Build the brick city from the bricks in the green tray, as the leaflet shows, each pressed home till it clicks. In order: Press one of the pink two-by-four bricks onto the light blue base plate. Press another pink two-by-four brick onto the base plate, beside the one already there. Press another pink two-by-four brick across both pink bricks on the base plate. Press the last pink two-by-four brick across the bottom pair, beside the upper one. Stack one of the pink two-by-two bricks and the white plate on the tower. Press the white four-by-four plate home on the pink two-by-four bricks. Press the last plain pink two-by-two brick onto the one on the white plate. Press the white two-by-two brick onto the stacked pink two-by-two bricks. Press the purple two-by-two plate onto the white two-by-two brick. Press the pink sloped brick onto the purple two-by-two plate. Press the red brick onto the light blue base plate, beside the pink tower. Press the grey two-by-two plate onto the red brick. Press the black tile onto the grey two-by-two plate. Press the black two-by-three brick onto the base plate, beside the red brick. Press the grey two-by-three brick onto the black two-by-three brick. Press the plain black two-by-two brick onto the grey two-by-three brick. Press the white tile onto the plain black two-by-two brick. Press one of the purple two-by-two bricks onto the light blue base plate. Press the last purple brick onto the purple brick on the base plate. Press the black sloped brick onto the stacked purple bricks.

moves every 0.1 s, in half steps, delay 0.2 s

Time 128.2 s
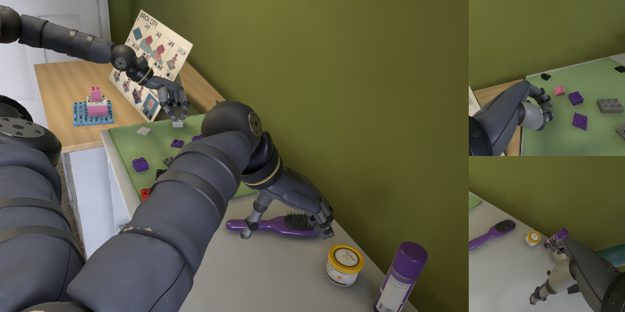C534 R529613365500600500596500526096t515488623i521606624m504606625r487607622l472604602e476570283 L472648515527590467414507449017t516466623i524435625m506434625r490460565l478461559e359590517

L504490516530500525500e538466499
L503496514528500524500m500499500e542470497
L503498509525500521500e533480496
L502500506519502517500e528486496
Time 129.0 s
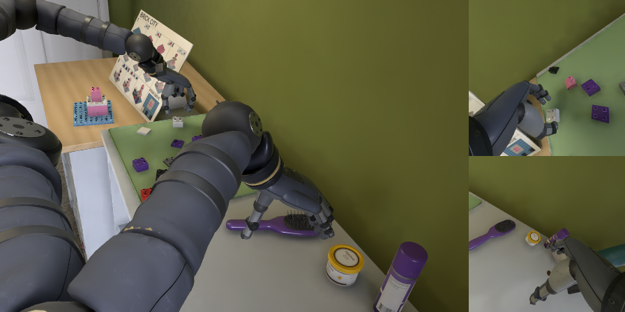C534 R529613365500600500596500526096t515488623i521606624m504606625r487607622l472604602e476570283 L473645521500600500413500450047t515484624i524422625m506423625r490460566l478461559e372580517

hold
L500504504500512500500
L498510511500528500500t500498500i500502500m500502500
L497512516500534500500t500493500i499503500m500503499
L498510518500534500500t500498500i500502500m500502500
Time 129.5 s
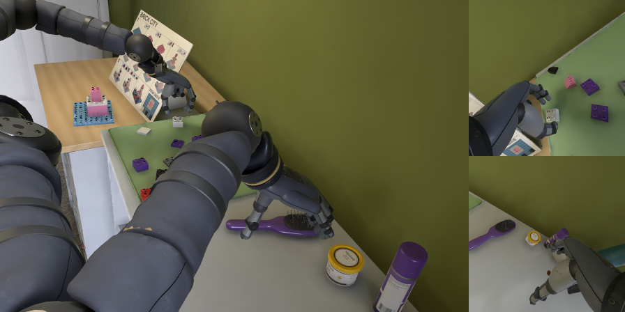C534 R529613365500600500596500526096t515488623i521606624m504606625r487607622l472604602e476570283 L473646521500600500411500453047t515484624i524422625m506423625r490460566l478461559e372580517

L497510516500534500500t500492499i499503500m500504499r500500499
L499510513500534500500t500502500i500500501m500499500r500500501
L499506509500522500500m500499500
L501502504i500499500r500500501
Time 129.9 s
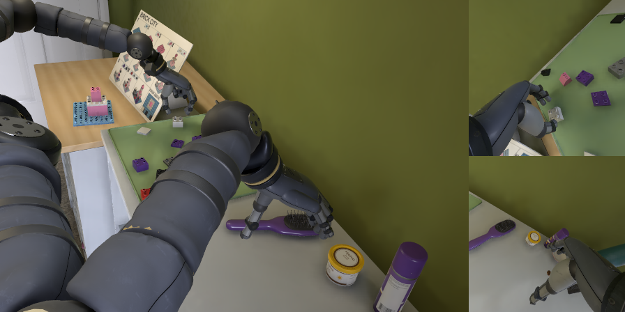C534 R529613365500600500596500526096t515488623i521606624m504606625r487607622l472604602e476570283 L472648524500600500403500477040t515480624i524425625m506426625r490460566l478461559e370582517

L500502500500502500500
L500500500
hold
L498500501
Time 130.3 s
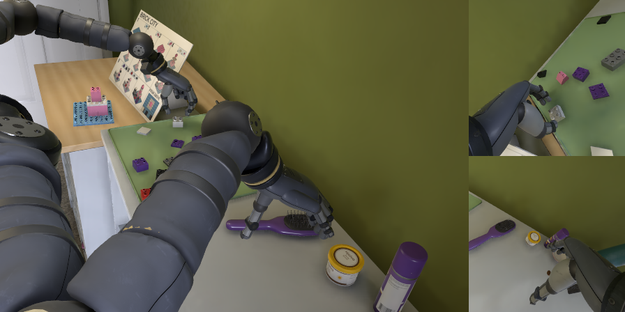C534 R529613365500600500596500526096t515488623i521606624m504606625r487607622l472604602e476570283 L472649525500600500401500488042t515482624i523425625m506425625r490460567l478461559e370584517

L498510501
L498520501500502500500
L498526501e502506499
L500526500
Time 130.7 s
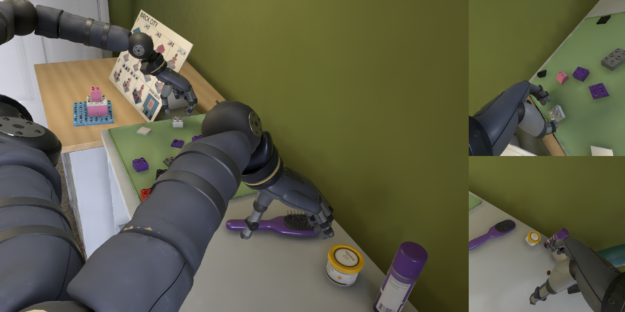C534 R529613365500600500596500526096t515488623i521606624m504606625r487607622l472604602e476570283 L472651526500600500401500488042t515482624i523425625m506425625r490460567l478461559e370585517

L500522500
L500514500
L500508500
hold
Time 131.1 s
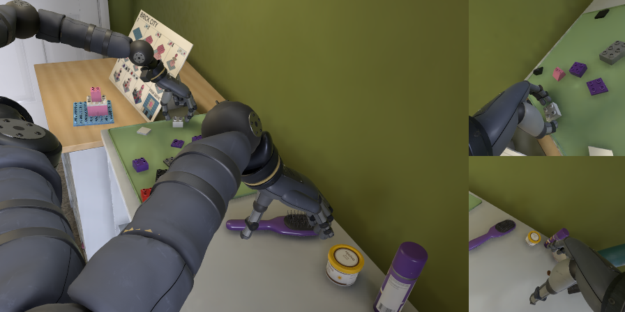C534 R529613365500600500596500526096t515488623i521606624m504606625r487607622l472604602e476570283 L472655526500600500401500488042t515482624i523425625m506425625r490460567l478461559e371586517

hold
Lt500497500i500503500m500503500
Lt500495500i500505500m500504500
Lm500504500
Lt500496500i500505500m500504500
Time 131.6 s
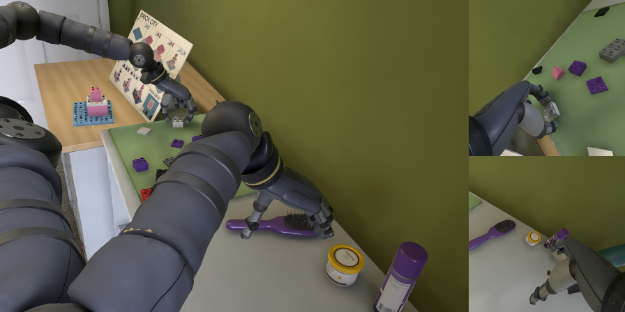C534 R529613365500600500596500526096t515488623i521606624m504606625r487607622l472604602e476570283 L472656526500600500401500488041t515481624i523425625m506425625r490460567l478461559e371587517

Lt500497500i500505500m500504500
Lt500497500i500505500m500504500
Lt500502500i500505500m500504500
Lt500501500i500501500m501500500
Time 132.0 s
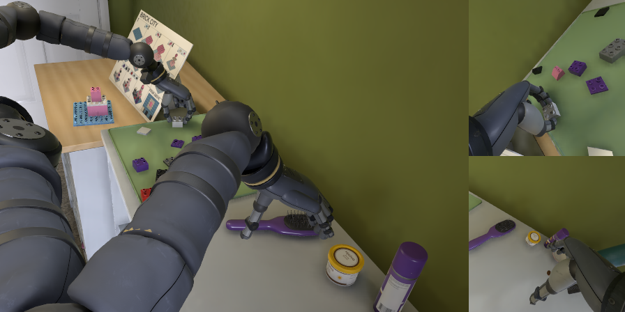C534 R529613365500600500596500526096t515488623i521606624m504606625r487607622l472604602e476570283 L472656526500600500401500488031t515476624i523431625m506431625r490460567l478461559e371587517

Lt501486497i499506498m500505498r500500498l501500499
Lt503468490i498513496m499512495r500500497l501500498
Lt505458483i498519493m499518492l501500497
Lt504461483i498520493m499519492r500500497
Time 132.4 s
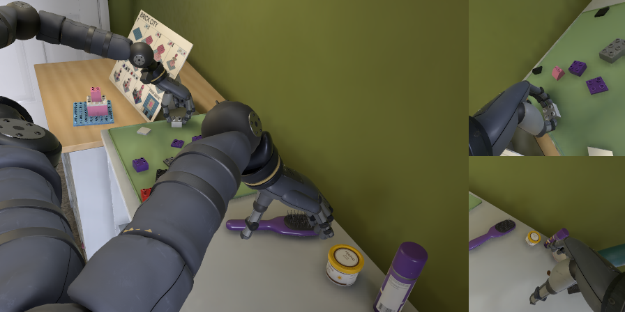C534 R529613365500600500596500526096t515488623i521606624m504606625r487607622l472604602e476570283 L472656526500600500401500488028t515476624i523434625m506433625r490460566l479461559e371587517

Lt504461483i497522492m499520491r500500497l501500497
Lr500500497
Lr500500497l500500498
L498496501r500500497l500500498
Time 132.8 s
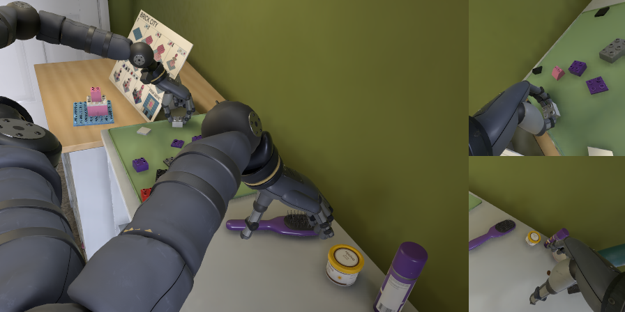C534 R529613365500600500596500526096t515488623i521606624m504606625r487607622l472604602e476570283 L472656526500600500401500488025t515474624i524434625m506433625r490460562l479461556e371587517

L494480502
L488460507r500499497l500499498
L464450518500496500500
L438448529500494500500
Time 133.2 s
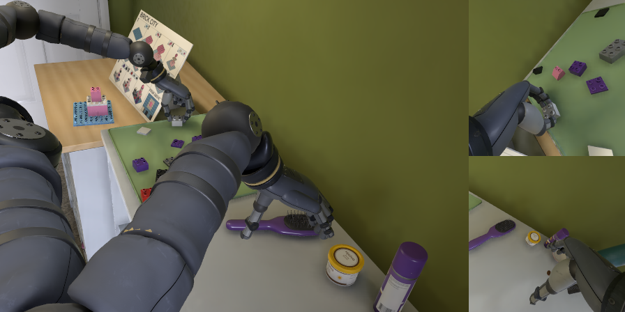C534 R529613365500600500596500526096t515488623i521606624m504606625r487607622l472604602e476570283 L471653526500600500401500488025t515474624i522434625m505434625r490460559l479461553e369585517

L416458539500494500500e420478504
L407470543500492500500r499499499l500499499e416480497
L401480545500492500500
L402482547500492500500
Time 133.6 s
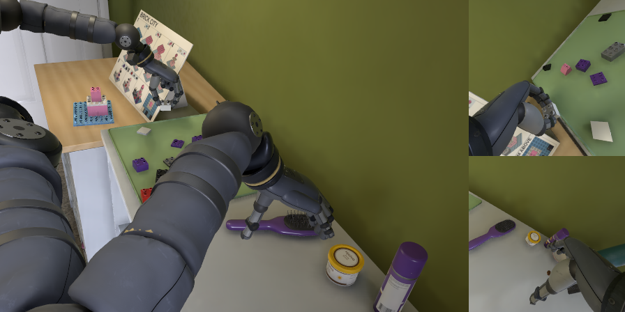C534 R529613365500600500596500526096t515488623i521606624m504606625r487607622l472604602e476570283 L460644532500600500401500485025t515474624i522434625m505434625r490459557l479460552e358582518

L404484546498492501500t503461482r500498499l500499500
L403486544498492501500
L401486545499492503500
L402484547501492502500
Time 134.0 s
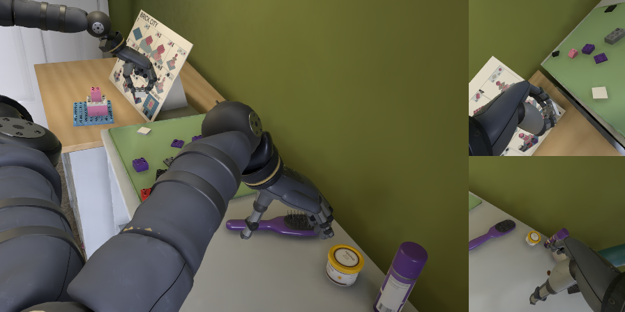C534 R529613365500600500596500526096t515488623i521606624m504606625r487607622l472604602e476570283 L436640543500600500403500478025t515474624i522434625m505434625r490458556l478459551e335581514

L402488547500492500500
L404492546500492500500
L411506543500492500500
L424520536500494500500
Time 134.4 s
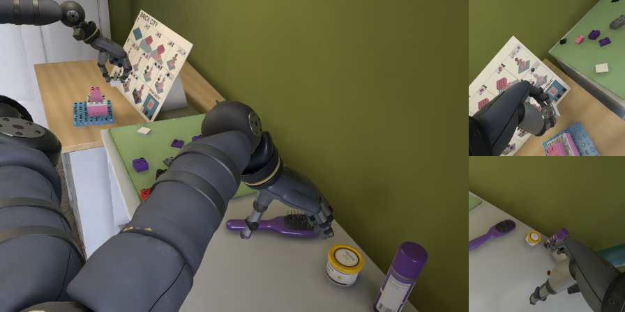C534 R529613365500600500596500526096t515488623i521606624m504606625r487607622l472604602e476570283 L417637552500600500404500473025t515474624i522433625m505434625r490457556l478458551e324581510

L448532526499496503500
L475536513
L492526503500498500500
L500510500
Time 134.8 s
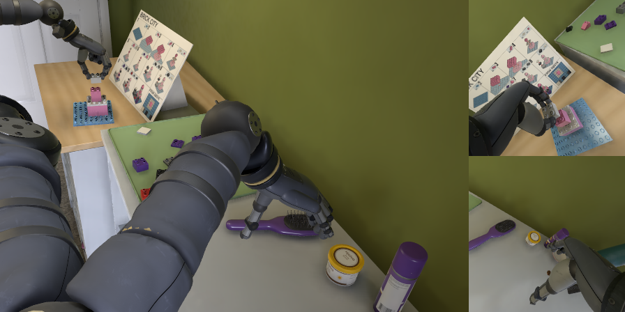C534 R529612365500600500596500526096t515488623i521606624m504606625r487607622l472604602e476570283 L401641560500600500405500468025t515474624i522433625m505434625r490457556l478458551e316582506

hold
hold
L501508497501504502500
L505514496501506502500t502461483m501519492e506496504
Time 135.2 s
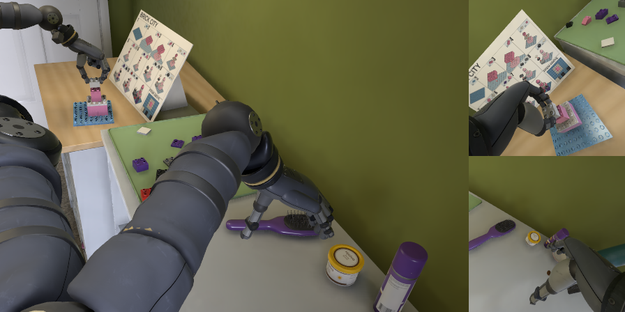C534 R529613365500600500596500526096t515488623i521606624m504606625r487607622l472604602e476570283 L400644560500600500405500467025t515474624i522433625m505434625r490457556l478458551e315583506

L503512497e503496503
L502506499e499496503
L500504500500498500500
L503502501500496500500
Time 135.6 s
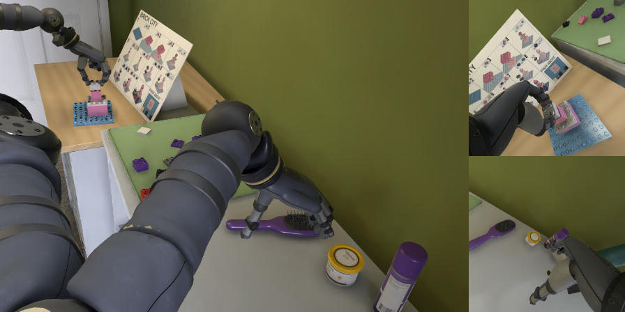C534 R529613365500600500596500526096t515488623i521606624m504606625r487607622l472604602e476569283 L401646560499600500405500470025t513474624i523434625m507433625r490457556l478458551e316582506

L501502502500498500500
L499502503500504500500t507461483m498520491
L496504501500506500500
L496504500500506500500
